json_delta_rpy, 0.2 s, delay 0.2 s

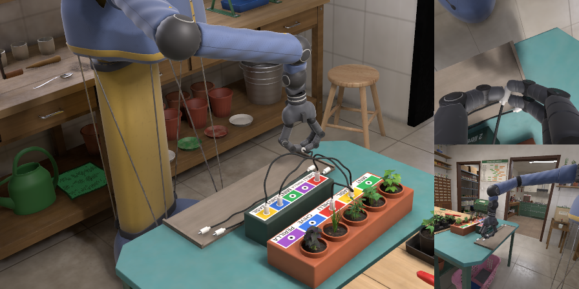R 716 -157 843, 8 5 -100, 66 75 9, 3, tips 0 -15 158, 15 9 158, -15 13 160. Base. Camera 1501 -1842 1878, -49 73 -47, 85 52 -7

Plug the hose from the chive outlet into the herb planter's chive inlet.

{"arm": {"position": {"x": -35.0, "y": -31.8, "z": -1.7}, "rotation": {"roll": -2.6, "pitch": -2.7, "yaw": 3.4}, "grip": 0.00, "index": {"index_x": 0.0, "index_y": -1.0, "index_z": -0.8}, "middle": {"middle_x": 0.0, "middle_y": -0.2, "middle_z": 0.2}}}
